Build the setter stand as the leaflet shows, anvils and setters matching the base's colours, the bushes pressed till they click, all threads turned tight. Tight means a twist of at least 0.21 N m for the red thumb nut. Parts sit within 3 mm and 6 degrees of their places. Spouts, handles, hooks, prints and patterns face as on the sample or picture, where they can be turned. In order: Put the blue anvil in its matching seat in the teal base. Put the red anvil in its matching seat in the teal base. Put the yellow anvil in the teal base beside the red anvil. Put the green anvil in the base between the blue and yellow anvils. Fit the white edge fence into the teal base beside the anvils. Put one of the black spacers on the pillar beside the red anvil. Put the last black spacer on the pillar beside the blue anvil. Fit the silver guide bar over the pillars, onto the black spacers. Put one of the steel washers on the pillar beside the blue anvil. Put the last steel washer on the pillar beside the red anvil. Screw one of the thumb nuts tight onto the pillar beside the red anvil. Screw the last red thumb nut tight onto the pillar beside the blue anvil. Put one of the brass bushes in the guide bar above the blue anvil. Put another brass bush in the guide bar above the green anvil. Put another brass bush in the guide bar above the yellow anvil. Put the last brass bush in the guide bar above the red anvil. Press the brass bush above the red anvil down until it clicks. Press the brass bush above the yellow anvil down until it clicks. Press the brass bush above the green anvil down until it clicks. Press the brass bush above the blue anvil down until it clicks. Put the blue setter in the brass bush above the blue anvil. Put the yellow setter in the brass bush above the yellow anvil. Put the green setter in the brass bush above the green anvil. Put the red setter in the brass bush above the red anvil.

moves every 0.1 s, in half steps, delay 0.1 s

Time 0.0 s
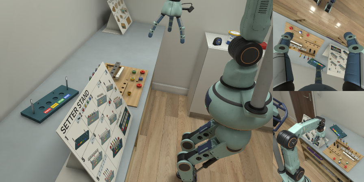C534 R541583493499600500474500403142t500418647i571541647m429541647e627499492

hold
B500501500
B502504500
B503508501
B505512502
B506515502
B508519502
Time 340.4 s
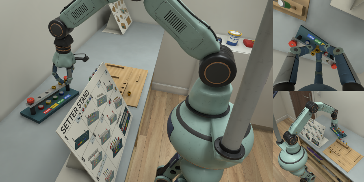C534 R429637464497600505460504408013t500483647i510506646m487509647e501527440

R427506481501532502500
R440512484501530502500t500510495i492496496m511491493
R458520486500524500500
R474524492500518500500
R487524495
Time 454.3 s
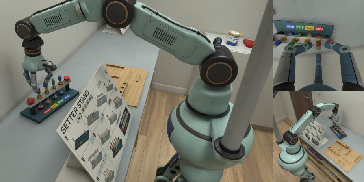C534 R406636450496600500421497439039t500472646i524514646m476514646e490546435

R500444500
R500452500
R500462500
R500474500
R500484500
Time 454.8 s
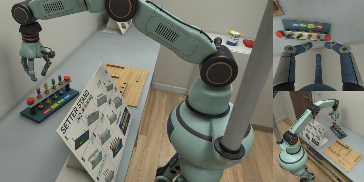C534 R406623450496600500421497439039t500472646i524514646m476514646e492541435

hold
hold
hold
hold
hold
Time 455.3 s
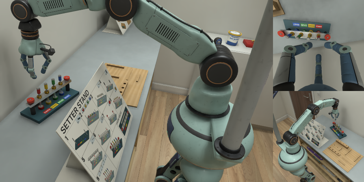C534 R406621450497600500421497439039t500472646i524514646m476514646e492540435

hold
hold
hold
hold
hold
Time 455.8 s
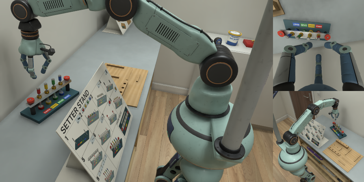C534 R406621450497600500421497439039t500472646i524514646m476514646e492540435

done
